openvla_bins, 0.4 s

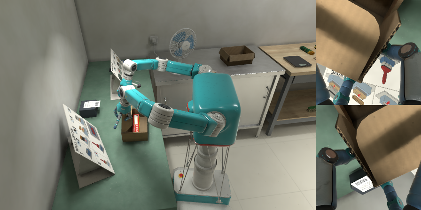R -226 -61 1500, -24 87 43, -88 0 -48, 36, tips 0 -25 123, 96 0 109, 0 25 123, -96 0 108. L -213 75 1321, -26 67 70, 92 40 -4, 36, tips 0 24 123, 96 0 108, 0 -25 123, -92 0 112. Base. Camera 1045, -2 -80 -60

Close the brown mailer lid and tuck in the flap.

155 139 136 138 109 129 72 128 128 128 127 128 128 128 128 128 128 128 128 155 137 139 116 133 144 73 128 128 128 127 128 129 128 128 128 128 128 128 128 128 128
